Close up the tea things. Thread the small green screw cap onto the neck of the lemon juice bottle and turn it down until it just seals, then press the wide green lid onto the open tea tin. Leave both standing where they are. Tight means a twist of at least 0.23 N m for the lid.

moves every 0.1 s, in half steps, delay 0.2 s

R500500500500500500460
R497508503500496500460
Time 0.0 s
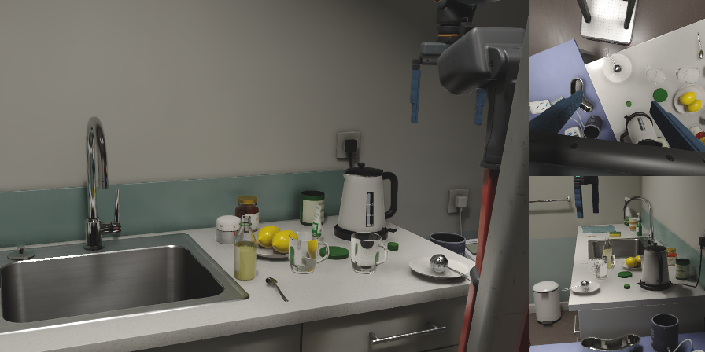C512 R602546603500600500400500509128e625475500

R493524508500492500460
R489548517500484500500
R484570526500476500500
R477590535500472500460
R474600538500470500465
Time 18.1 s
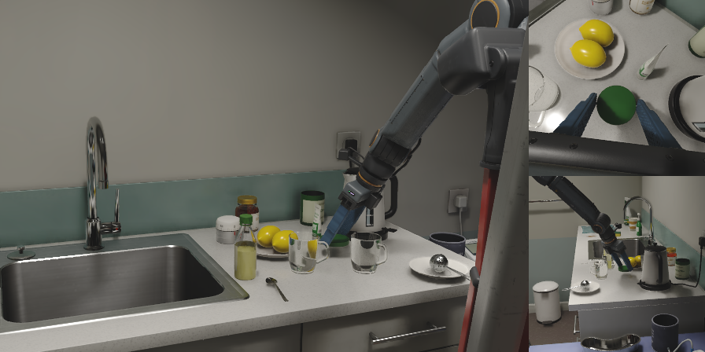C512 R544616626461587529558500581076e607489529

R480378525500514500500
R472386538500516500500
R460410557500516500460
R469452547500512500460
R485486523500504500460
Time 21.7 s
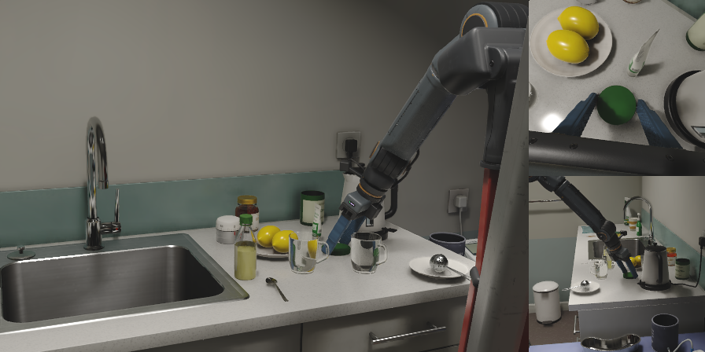C512 R546630632461588529559500580074e604497539

R500500500500500500490
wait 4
R500484500
R500464500
R502434501
R500414500500502500500
R502396501500504500500
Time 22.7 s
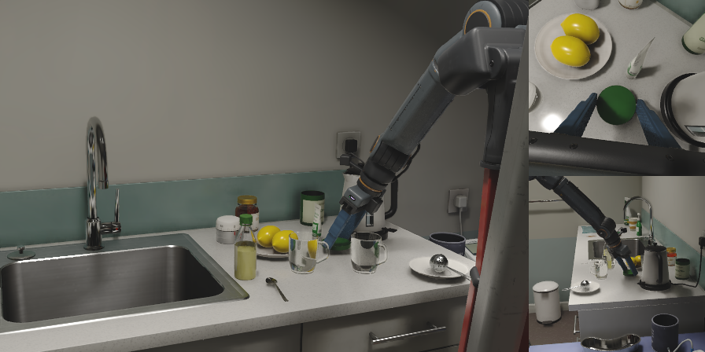C512 R546623632461587529559500580074e606494536

R499394502500506500500
R492390512500510500500
R480400525500514500500
R462426549500516500500
R445454571500516500500
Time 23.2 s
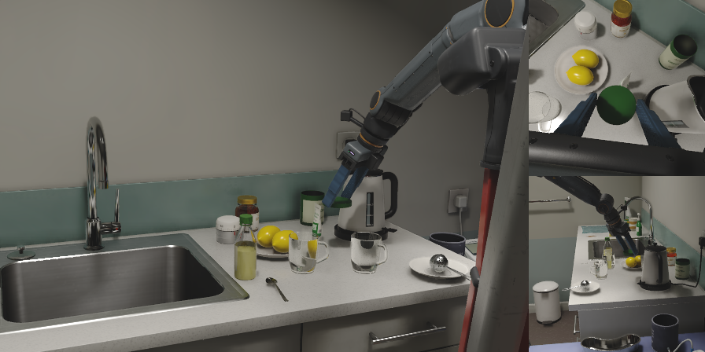C512 R545595635463587532566500576074e609486525

R437488586500516500500
R440508590501516502500
R452528596501516502500
R470538600502516501500
R489546593502512501500
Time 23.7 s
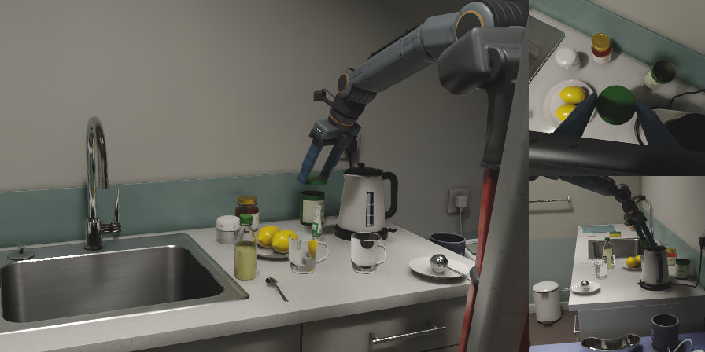C512 R530592657469588536576500565074e598500540

R505546581504506501500
R513538560
R511528541
R507514519
R503504505
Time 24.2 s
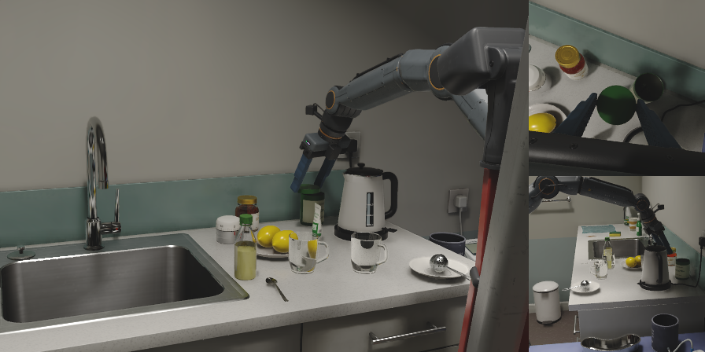C512 R530603676471587539580500561074e594516555

hold
hold
R503490509
R507484525
R514486544
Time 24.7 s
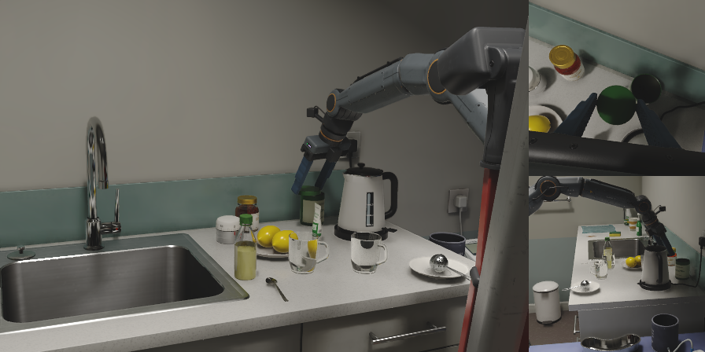C512 R530602677471587539580500561074e594517556

R516496559
R517512563
R515526561
R513528548
R507522531
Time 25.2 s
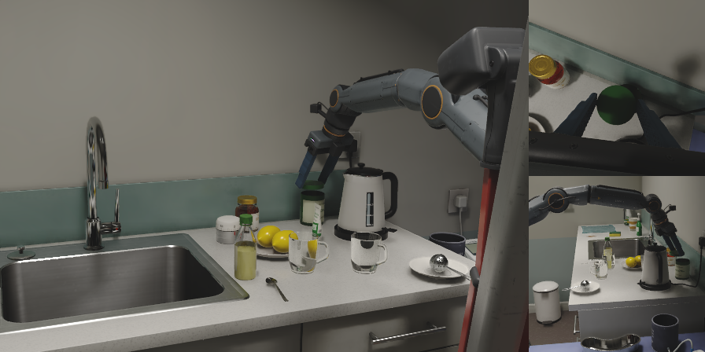C512 R535603692471588538580500561074e594535566

R504514516
R503512505500502500500
R500510500
R500512500
R500514500
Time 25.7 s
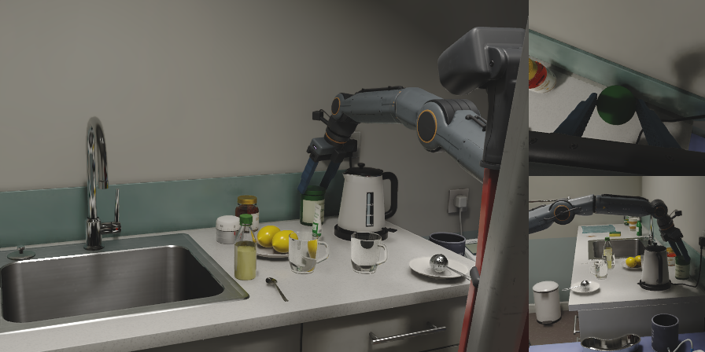C512 R536608696471587539580500560074e594543570

R500514500
hold
R501504498
hold
hold
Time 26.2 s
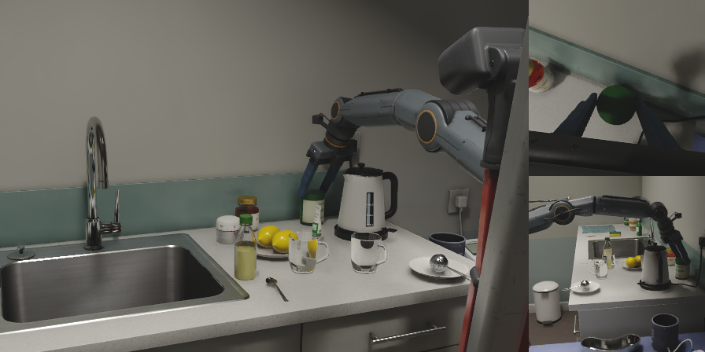C512 R536610696471587539580500560074e594543570

R501518498498500499500
R503530497496500499500
R503540497
R504550495495500496500
R504554495493500496500
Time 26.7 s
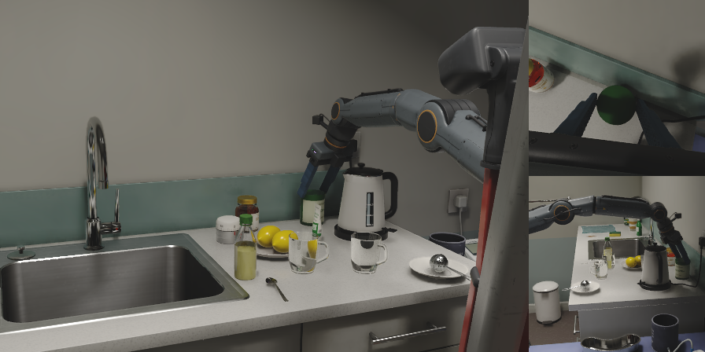C512 R536610696470587540580500560074e594542570

R504556495
hold
hold
R504542495493500496500
R501526496495500496500
R501512498496500499500
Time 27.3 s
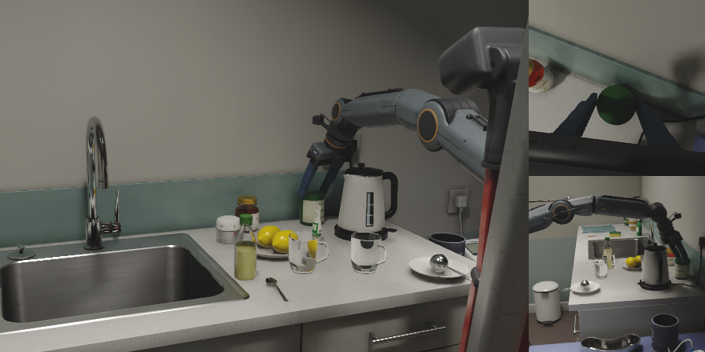C512 R536610696470587540580500560074e595542570

R500498500498500499500
R500492500
R500488500
R500494500
R500502500
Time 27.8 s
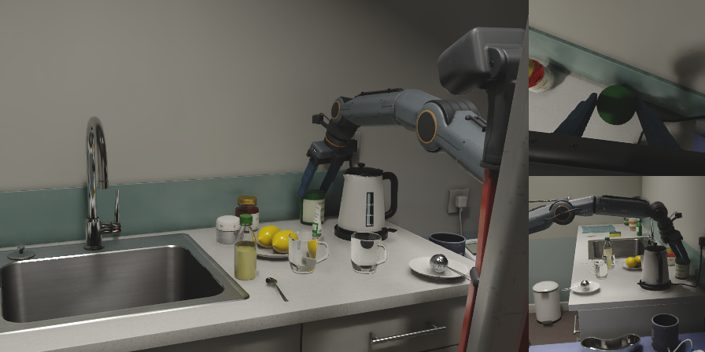C512 R536609696471587539580500560074e594543570

R500508500
R500508500
R500506500
hold
hold
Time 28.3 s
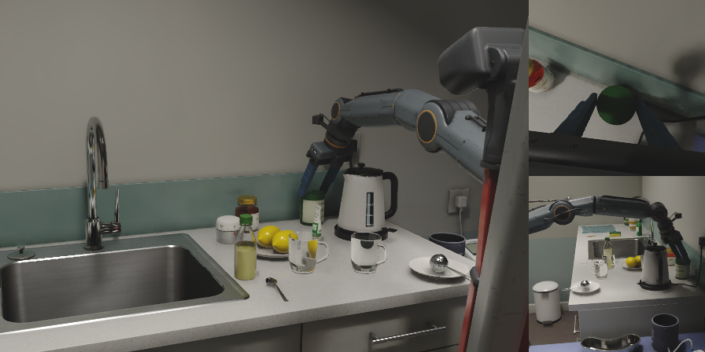C512 R536610696471587539580500560074e594542570

R500502500
R500500500498500499521
hold
hold
hold
hold
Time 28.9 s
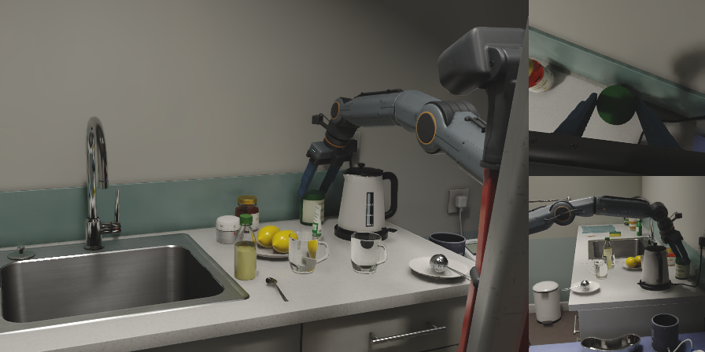C512 R535610696471587539580500560074e594543570

hold
hold
hold
R500496500
R500486500
R501472498
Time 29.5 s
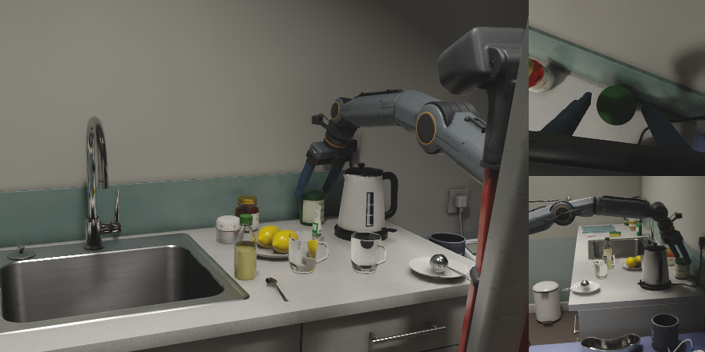C512 R535610696471588539580500560095e594544570

R499450489
R499434477
R496422459
R492422443
R491428439
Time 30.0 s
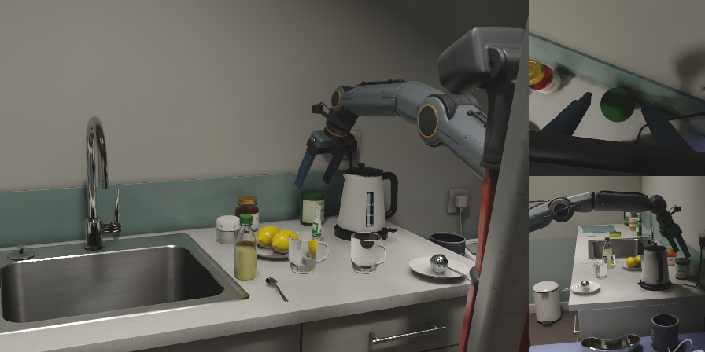C512 R535598693471587539580500560095e595532565

R495442446
R496458463
R497472476
R499488489
hold
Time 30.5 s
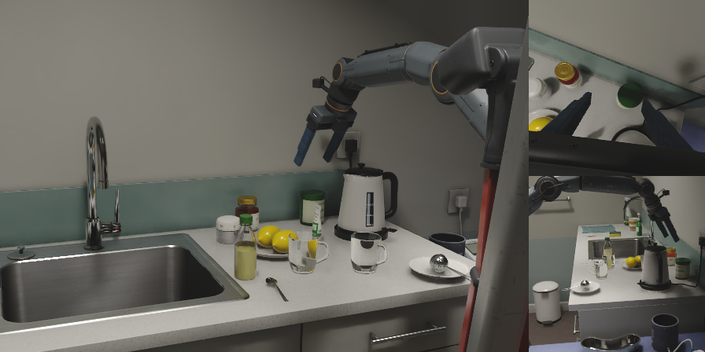C512 R533583680471587539580500560095e596515555

hold
R500500500
hold
hold
hold
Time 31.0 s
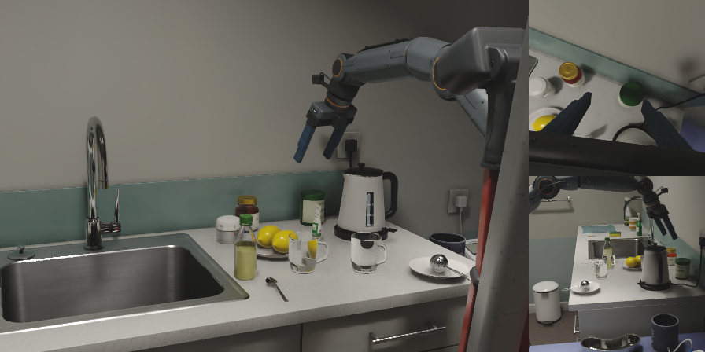C512 R533581679471588539580500560095e596515555

hold
hold
hold
hold
hold
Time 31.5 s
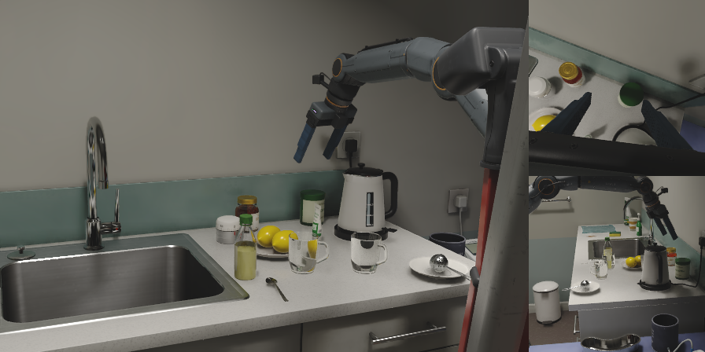C512 R533581679471588539580500560095e596515555

done
